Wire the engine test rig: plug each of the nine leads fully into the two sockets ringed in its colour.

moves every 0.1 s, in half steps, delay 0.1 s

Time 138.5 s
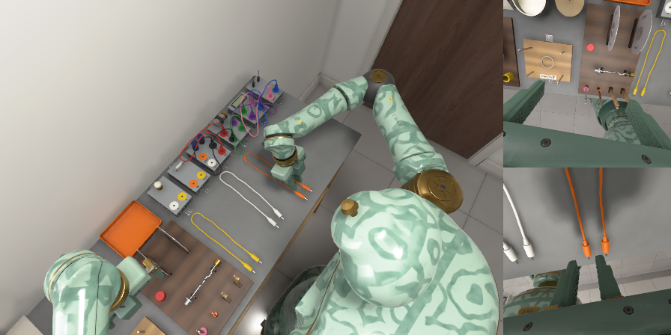C563 R537729343534591477556500583024e584662387 L445668258500600500567500574110e463619188

R508512491492504486500
hold
hold
R507514497491500489500
R516528495482500478500
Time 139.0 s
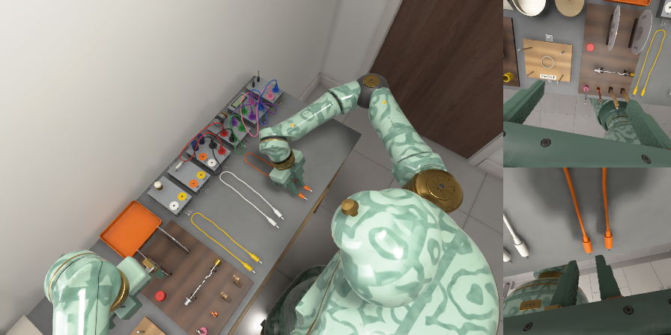C563 R539731341542586471558500582024e581666386 L445668258500600500567500574110e463619188

R515536496480502475500
R509536498483502475500
R504528499489500483500
R502520499
R500510500
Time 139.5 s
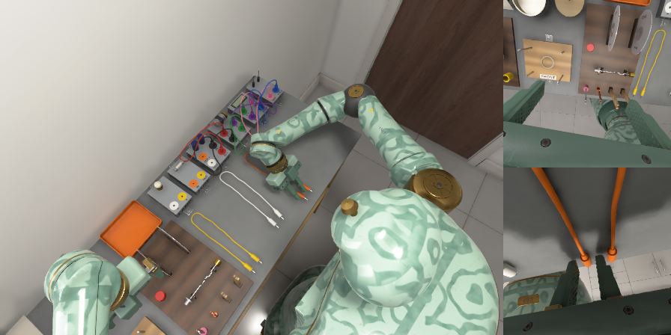C563 R542740341557571459558500581024e574674383 L445668258500600500567500574110e463619188

hold
R500502500
R500502500501500502476
hold
hold
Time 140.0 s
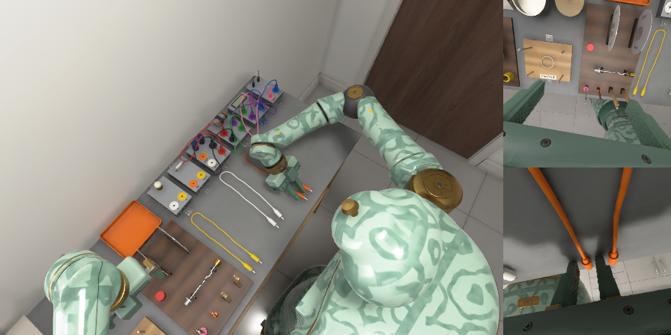C563 R541741341557571459558500581011e574674383 L445668258500600500567500574110e463619188

R503502500500500500500
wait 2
R498484501508504509500
R494466502515508519500
R478450505520512528500
R461440509526514533500
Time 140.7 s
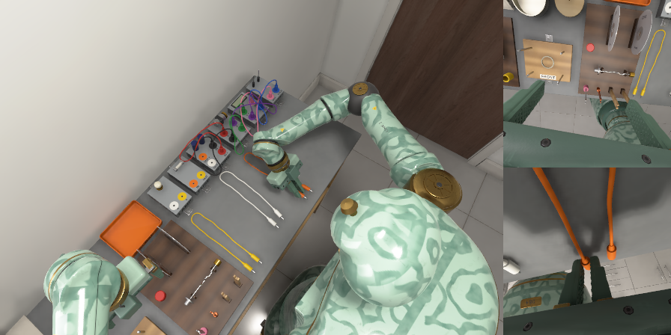C563 R541737341551577461561500579010e578671385 L445668258500600500567500574110e463619188

R442438511529516533500
R427442515529516533500
R413446516531516532500
R404448518533516532500
R395454520533516532500
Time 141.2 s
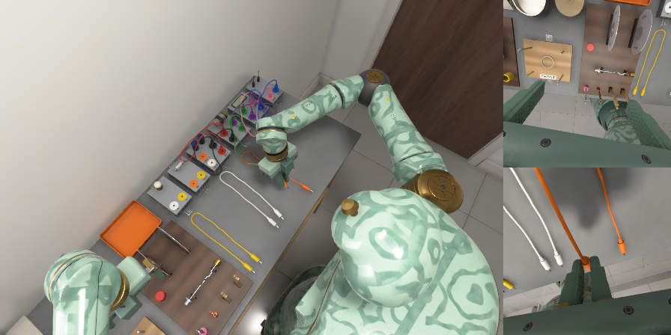C563 R524722345519596480572500569010e579661386 L445668258500600500567500574110e463619188

R389460522534516529500
R388466523535516528500
R389472525537516530500
R392480525538514528500
R398490526538514526500
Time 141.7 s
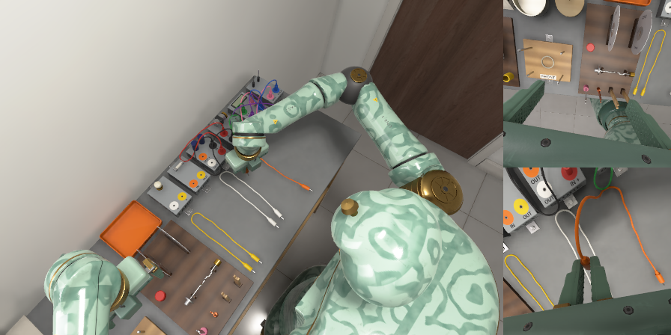C563 R494711351492599512582500557010e563652378 L445668258500600500567500574110e463619188

R405498525540516524500
R416506524540516524500
R430518525542516523500
R446526523540516521500e446502446
R465528518534512516500e460494453
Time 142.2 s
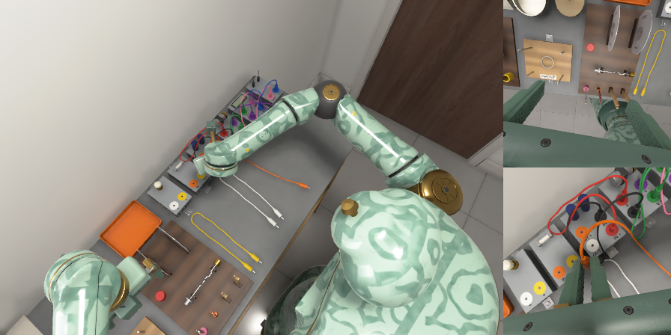C563 R469712358476584548590500544010e546651365 L445668258500600500567500574110e463619188

R483524514527508511500
R495514509515504506500
hold
hold
R502500499
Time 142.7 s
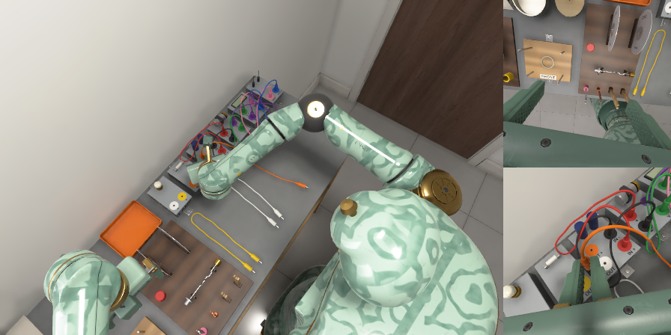C563 R464717361472571565592501538010e539651357 L445668258500600500567500574110e463619188

hold
hold
R503500500
hold
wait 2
R493500526
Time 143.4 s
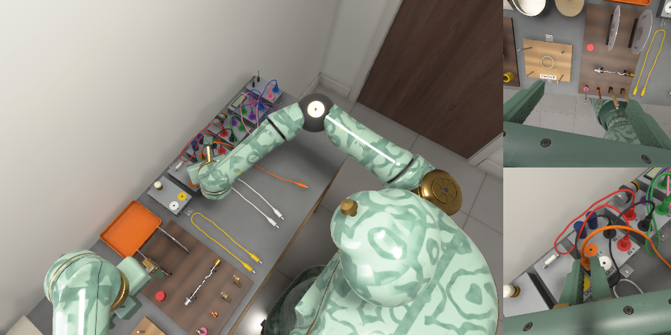C563 R464717361472571565592501538010e539651358 L445668258500600500567500574110e463619188

R486502550502500499500
R486508553
R488518543
R493530526501500502500
R498542510
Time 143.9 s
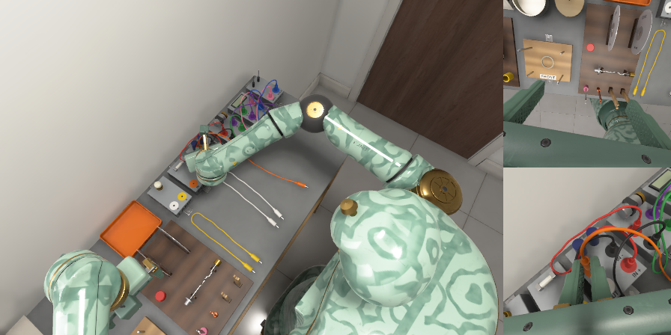C563 R461720372473571566592500538010e540655360 L445668258500600500567500574110e463619188

R498536501
R500526500
R502520499
R502516499
R500518500
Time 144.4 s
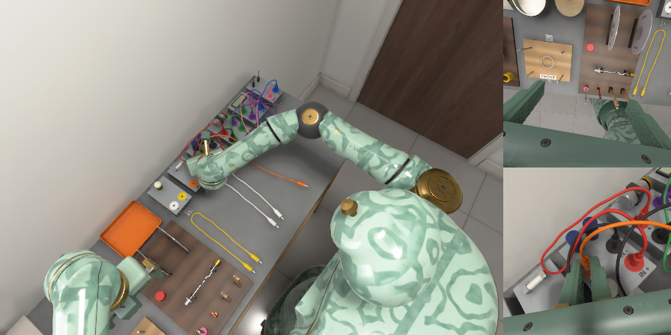C563 R460728372473570566592500538010e539661359 L445668258500600500567500574110e463619188

R503524500
R503528500
R503532500
R503526500
R503522500
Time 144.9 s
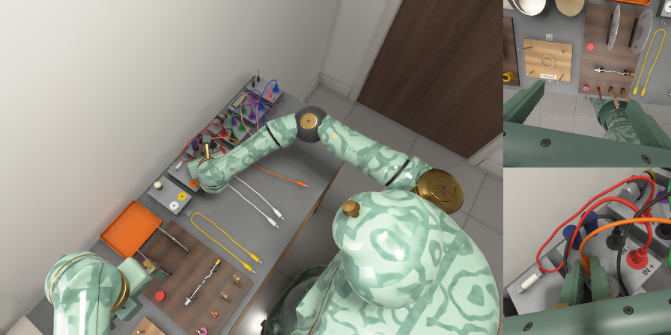C563 R460731372472569567592501538010e538664358 L445667257500600500567500574110e463619188

R503512500496500495500
R503500500
R503498500
hold
hold
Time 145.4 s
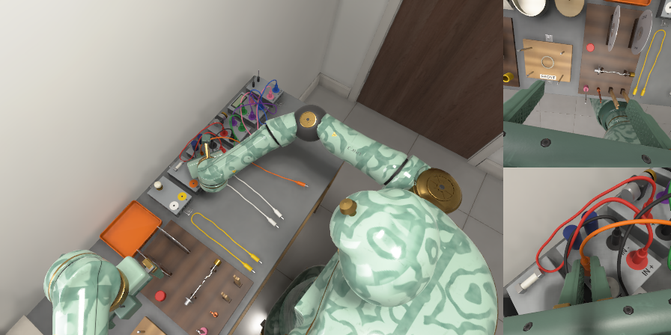C563 R460731373472570566592500538010e538664359 L445668258500600500567500574110e463619188

hold
R503498500500500500510
hold
hold
hold
R500496497
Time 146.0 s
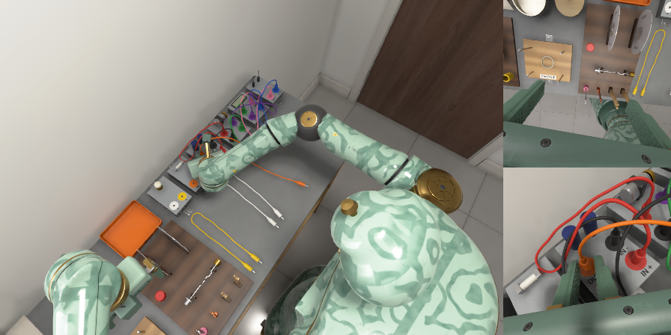C563 R461731373472570566592500538020e539663359 L445668258500600500567500574110e463619188

R504482486
R513466474497500500504
R522458470487494493500
R531456468474484487500
R546458468468478482500
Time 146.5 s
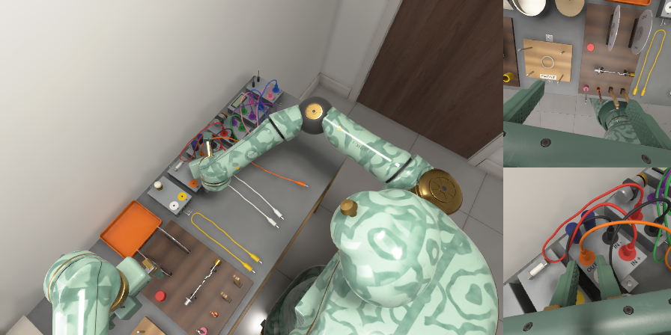C563 R465723366472577557590500544024e543656363 L445668257500600500567500574110e463619188

R565464469464478480500
R583472469464476478500
R597482471464476475500
R606492476466476474500
R613500478466476474500
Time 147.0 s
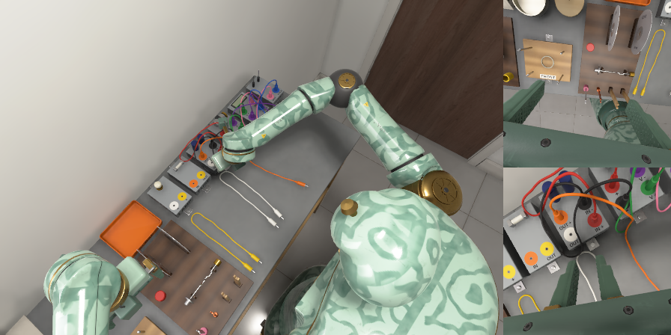C563 R485716359480594528579499561024e558650375 L445668258500600500567500574110e463619188

R617510480466476471500
R619516482469476468500
R616520484471476467500
R612524487471476467500
R606530489472476466500
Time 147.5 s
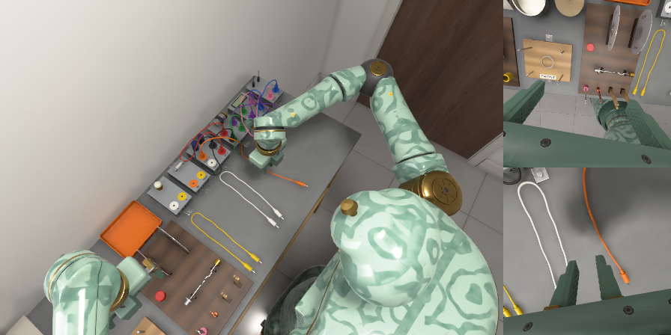C563 R516720354503600498563500577024e578651384 L445668258500600500567500574110e463619188

R596532489476476463500
R579534490477474462500
R566534493478476464500
R545528495484480467500
R525520496488486476500
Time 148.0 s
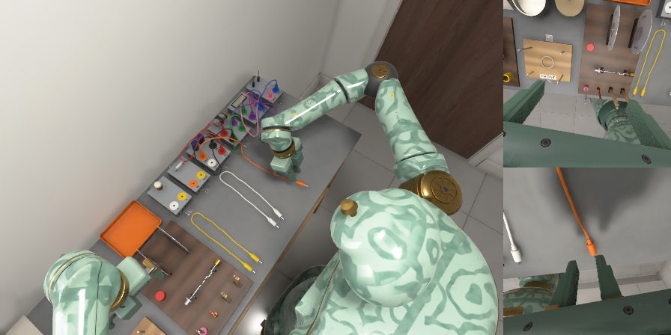C563 R538729352537591481545500590024e583655386 L445668258500600500567500574110e463619188

R510510497494492487500
hold
hold
hold
R510514497494500487500
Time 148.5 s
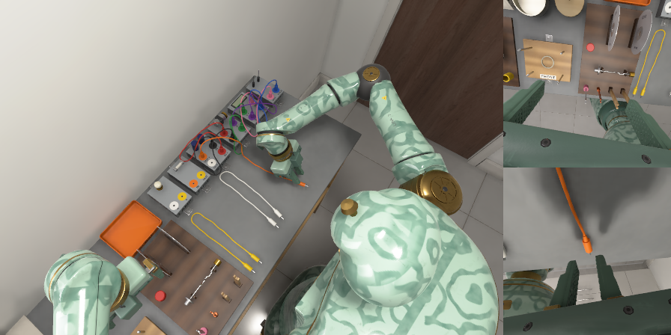C563 R540731352546587480540500592024e578656385 L445668258500600500567500574110e463619188

R520530497489498473500
R516538497486498470500
R509538498487498472500
R504530499493498482500
R503520500
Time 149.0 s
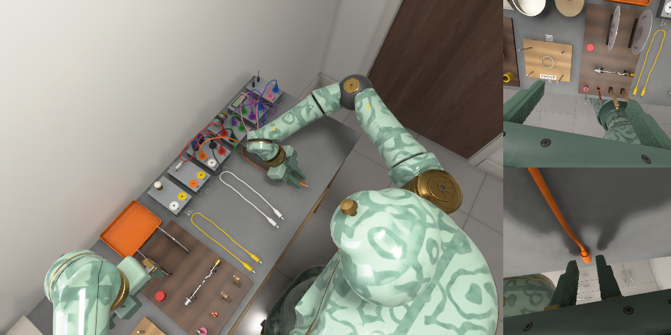C563 R543739351565571473538500592024e569663382 L445668258500600500567500574110e463619188

R503510500
hold
R500502500500500500476
hold
hold
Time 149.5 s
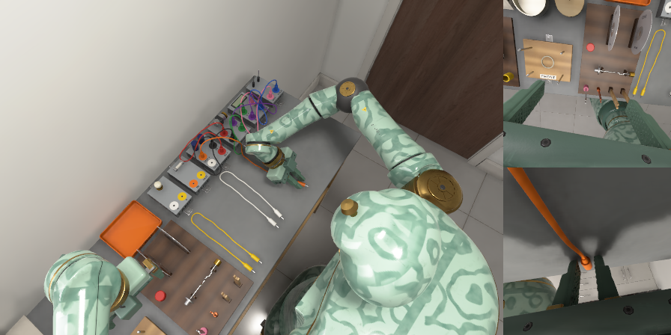C563 R543741351566570473538500592011e567664381 L445668258500600500567500574110e463619188

hold
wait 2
R499486498504504512500
R493468498510508525500
R478448495515512534500
R460440491517514537500
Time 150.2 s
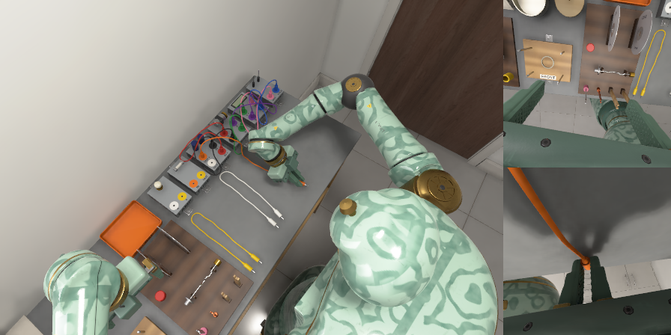C563 R542738351558577474541500591010e572662383 L445668258500600500567500574110e463619188

R440440486520514538500
R425442483520514538500
R410446480521514539500e484464490
R400450478524514540500e465466482
R393456476526514538500
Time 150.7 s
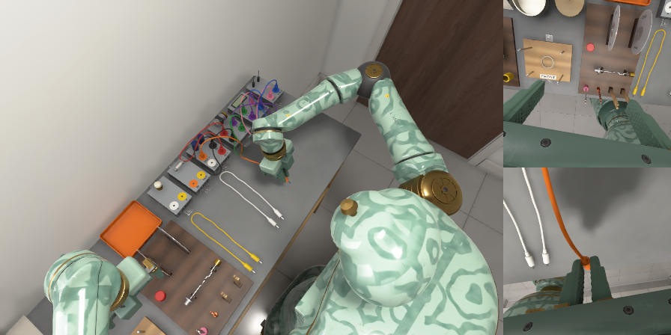C563 R524722347524596485552500585010e576652384 L445668258500600500567500574110e463619188

R389462477524514537500
R386468476526514538500
R384474477527514537500
R387480478529514536500
R393488481530514535500
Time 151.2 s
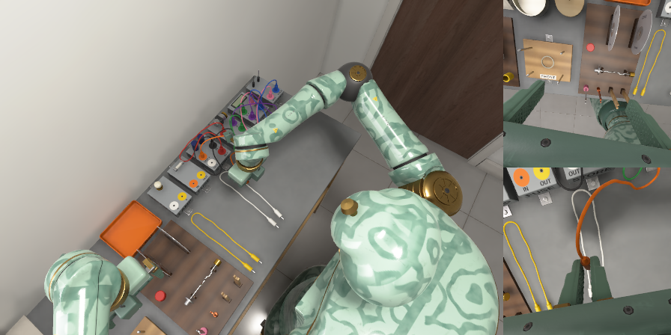C563 R494712341489599509564500577010e560646375 L445668258500600500567500574110e463619189

R402500486533514535500
R410508490533514535500
R425518496533514532500
R439524500533512532500
R460526504528510526500
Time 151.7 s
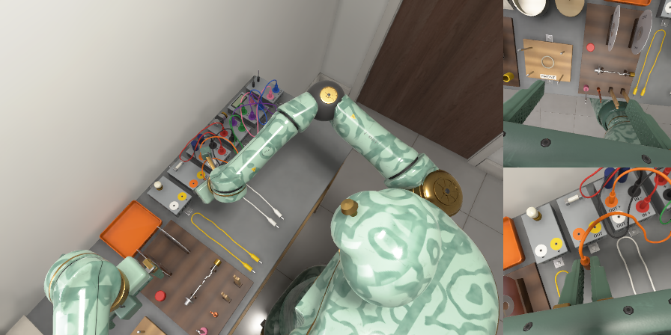C563 R468713338464584540574500568010e542646360 L445668258500600500567500574110e463619188

R479524506522508518500
R494516505513504510500
hold
hold
hold
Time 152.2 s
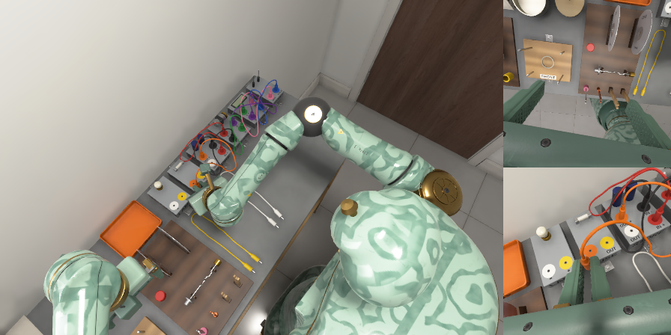C563 R462717338455571555577500563010e536649353 L445668258500600500567500574110e463619188

hold
R486500521
R471500541503502500500
R471508544
R476518534
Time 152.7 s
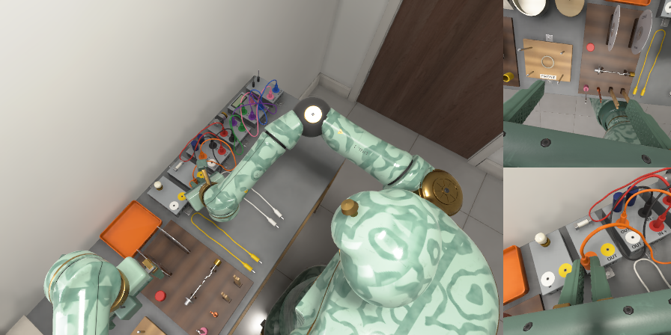C563 R458718344456570556578499563010e536651354 L445668258500600500567500574110e463619188

R485530523501498502500
R495540509
R498534501
R502526499
R502520499
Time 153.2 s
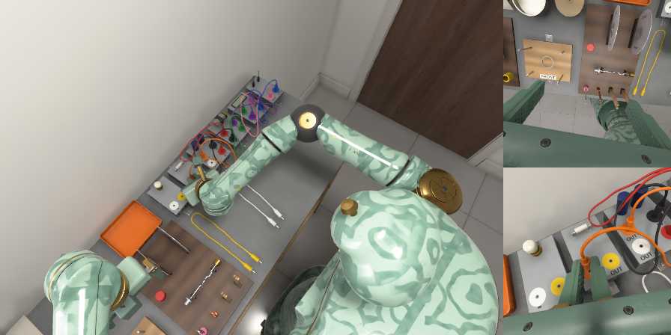C563 R455726348455570556577500563010e535657354 L445668258500600500567500574110e463619188

R502516499
R502520499
R502530499
R501542502
R501552502
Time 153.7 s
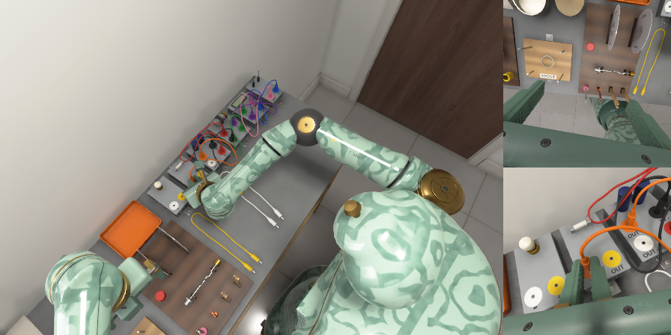C563 R455728348453567558578500563010e534659353 L446667257500600500567500574110e463619188

hold
hold
R501504504
R501494504
R501490504
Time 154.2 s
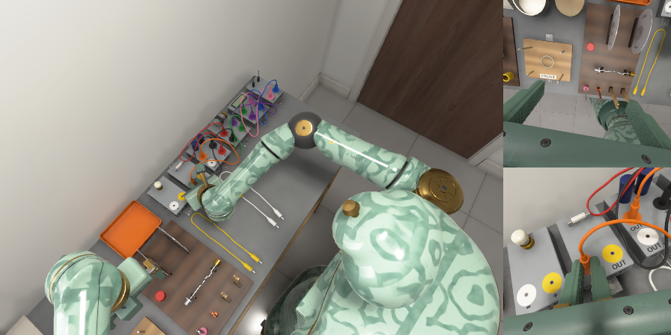C563 R455733348454568556577500563011e534662353 L445668257500600500567500574110e463619188

hold
hold
hold
R502498499500500500500
hold
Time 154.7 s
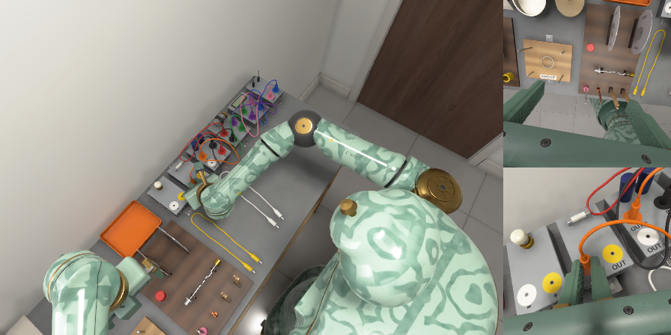C563 R455733348455570555577500564011e535662353 L445668258500600500567500574110e463619188

hold
hold
R503498500500500500510
R503498500500500500509
hold
hold
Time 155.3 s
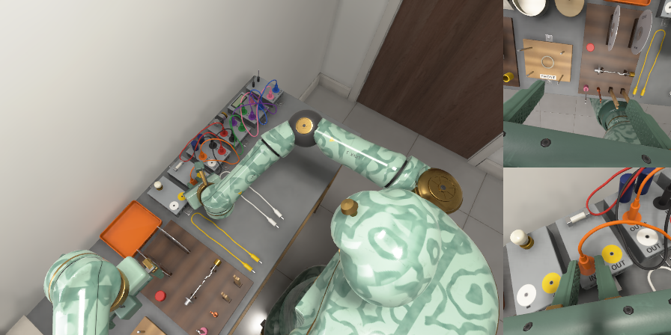C563 R455732348455570555577500564020e535662354 L445668258500600500567500574110e463619188

hold
R507482492501502502500e499476496
R516462482500502500504e498452491
R525452470491498492500e507448502
R530450461479496481500
R540454447470494473500
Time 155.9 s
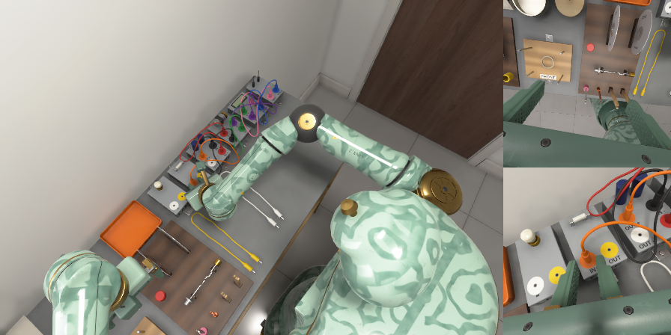C563 R459725343457574552577500564024e536651354 L445668257500600500567500574110e463619188

R547460431465494469500
R554472418464492468500
R558484410464492468500
R560494403465492466500
R561504400464492465500
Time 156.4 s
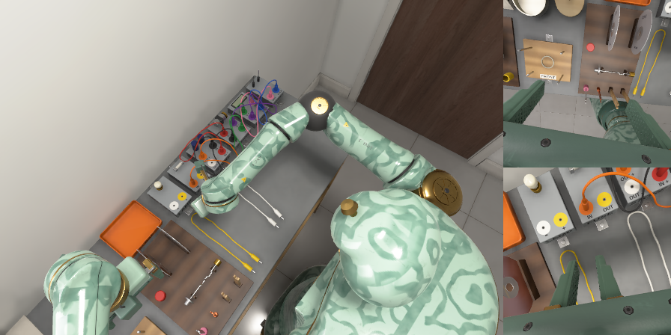C563 R471717325476594525573500569024e539647356 L445668257500600500567500574110e463619188

R562516401464494465500
R560524406466494464500
R557528411466492464500
R553532416467492465500
R548538428468492464500
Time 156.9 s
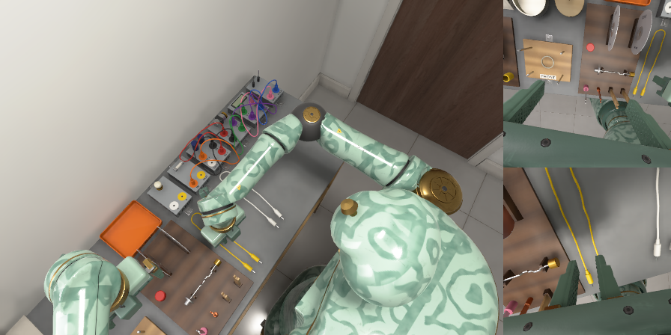C563 R487721299508600494568500574024e535656353 L445668258500600500567500574110e463619188

R540538442468492464500
R530532461472494469500
R518526478480496475500
R510514490489498486500
R505504496
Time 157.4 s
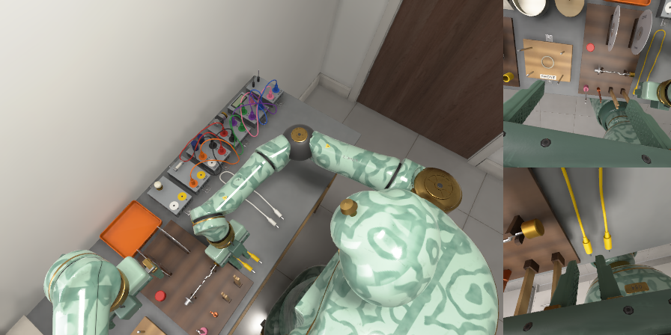C563 R496730285537588470563500578024e531670347 L445668258500600500567500574110e463619188

hold
hold
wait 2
R509514495491498489500
R518530493482498478500
R518538493479500473500
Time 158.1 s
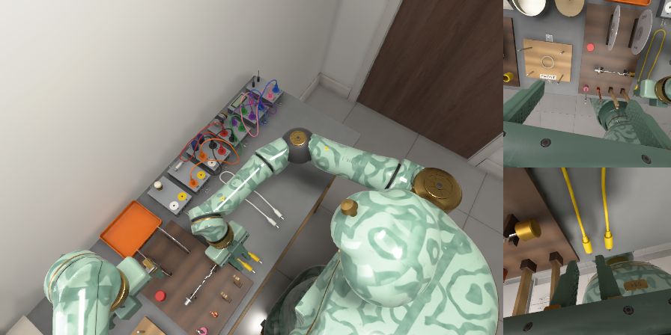C563 R497732285542585467562500578024e531672346 L445668257500600500567500574110e463619188

R510538497480500475500
R504530499487500484500
R502522499
hold
R502504499
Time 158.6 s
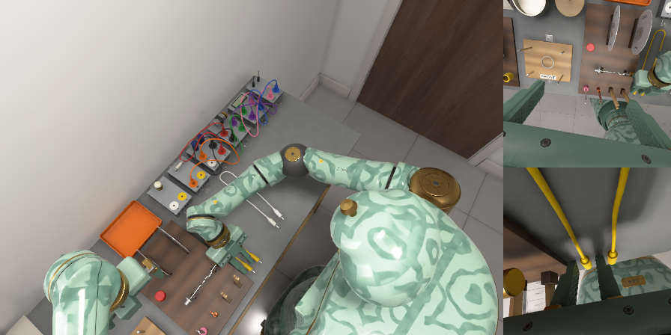C563 R499741284556570456562500578024e530682342 L445668258500600500567500574110e463619188

R502504499500500500476
hold
hold
hold
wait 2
R500486500510496512500
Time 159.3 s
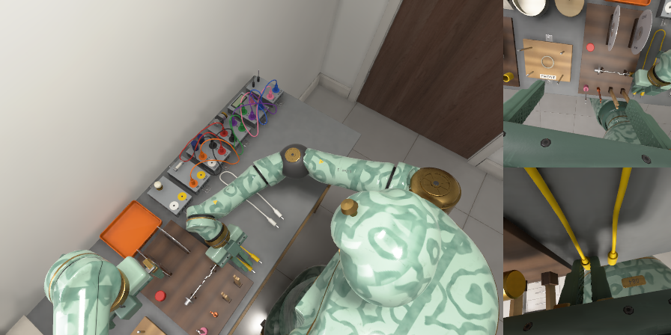C563 R499741284556570456562500578010e530682341 L445668258500600500567500574110e463619188

R495466504519494523500
R485444517523492532500
R475432530526490538500
R465432543527490540500
R457436555527490540500
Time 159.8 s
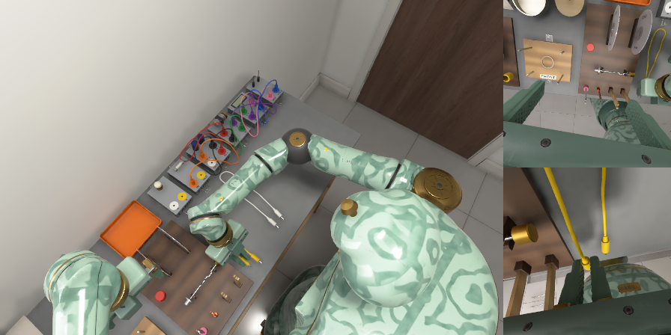C563 R496730287539588472557500582010e531668347 L445668258500600500567500574110e463619188

R449442564528492541500
R445448569527490543500
R441454576525490544500
R439462577525490544500
R439472577525490544500
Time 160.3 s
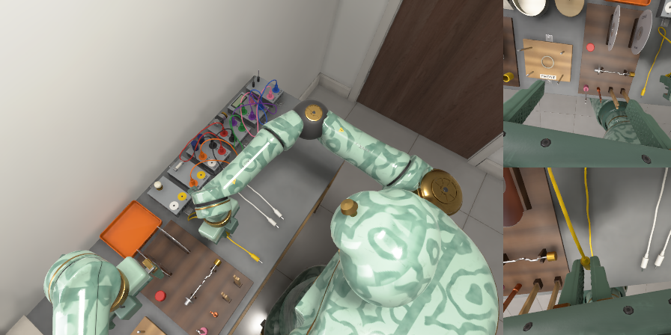C563 R482715306502600498549500587010e536649353 L445668257500600500567500574110e463619188

R438482576524490545500
R440492572522492546500
R445504565522492546500
R451518554522490546500e517530530
R457526542519490546500e515540529
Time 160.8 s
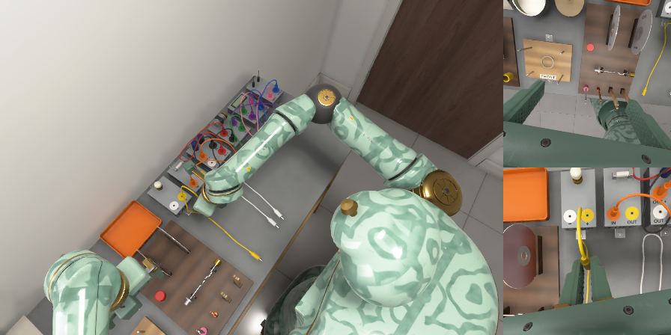C563 R465711326460590518542500591010e542646360 L445668258500600500567500574110e463619188

R469530528516492539500
R480528513511494530500
R493518503505496516500
R500506500
hold
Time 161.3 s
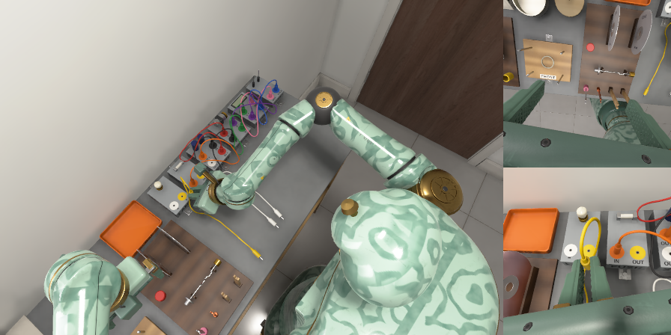C563 R458718332434571525535500594010e545655365 L445668258500600500567500574110e463619188

hold
hold
R500500500
hold
hold
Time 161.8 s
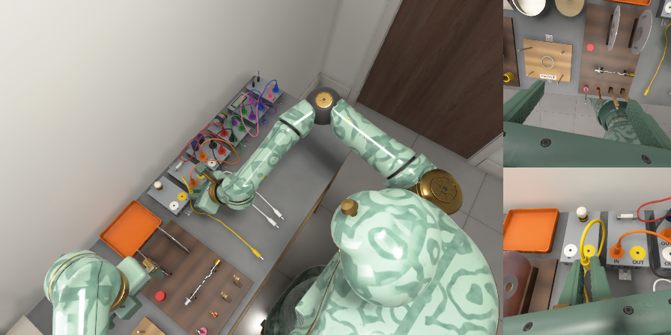C563 R458718333434571525535500594010e545655365 L445668258500600500567500574110e463619188

hold
R500474500
R494454502
R478462508
R460482514
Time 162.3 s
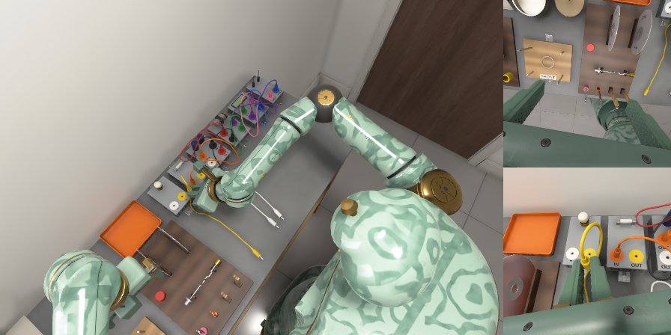C563 R457713333434571525535500594010e545652365 L445668258500600500567500574110e463619188

R457502517501500502500
R462516513
R478534508
R491546502
R498552501
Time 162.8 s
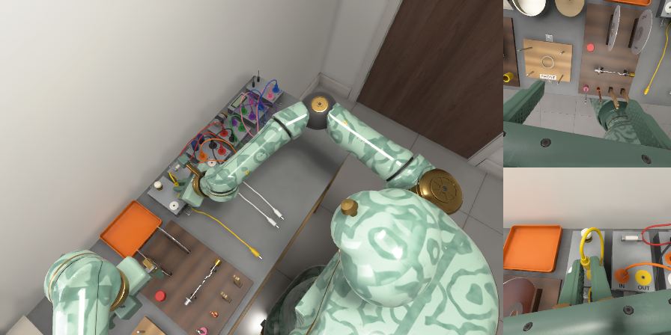C563 R447715336434570525535500594010e542656362 L445668258500600500567500574110e463619188

R503550500e495526497
R503538500
R502526499
R502518499
R502518499
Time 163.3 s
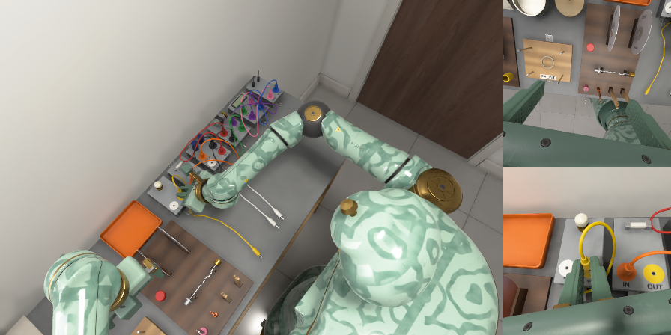C563 R447727337433570525535500594010e540663361 L445668258500600500567500574110e463619188

R502520499
R502524499
R500530500
R502532499
R500532500
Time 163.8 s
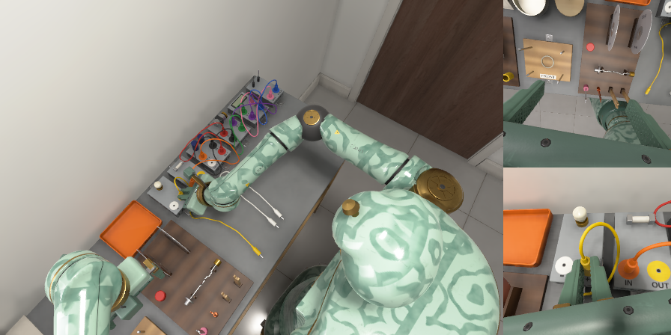C563 R447730336432569526535500594010e540666361 L445667257500600500567500574110e463619188

R503524500
R503512500
R502500499
R502498499
hold
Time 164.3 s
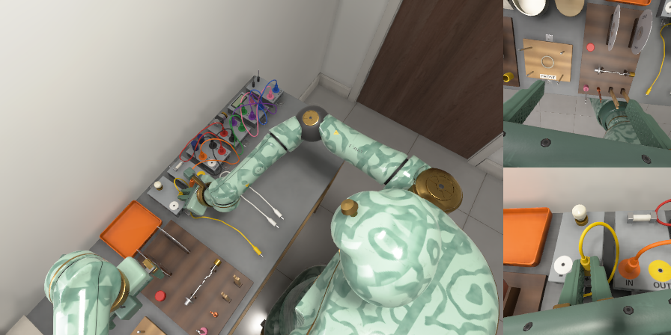C563 R447731336433569525535500594010e540667361 L445668258500600500567500574110e463619188

hold
hold
R502498499499500498510
hold
R502498499500500500500
